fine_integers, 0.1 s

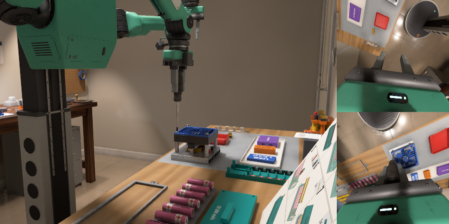R 490 15 242, -2 0 -100, 18 98 -1, 29. L 405 337 441, 0 -1 -100, -96 -28 0, 45. Base. Camera 877 -852 309, -43 89 -15, 90 44 -1
48992,1525,24202,-2801,-31139,88,2877,40506,33726,44107,25020,-18865,67,4526,0,0,0

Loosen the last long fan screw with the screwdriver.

48904,1540,23629,-2261,-31251,38,0,40431,33704,44135,25020,-18866,75,4526,4,-4,-2
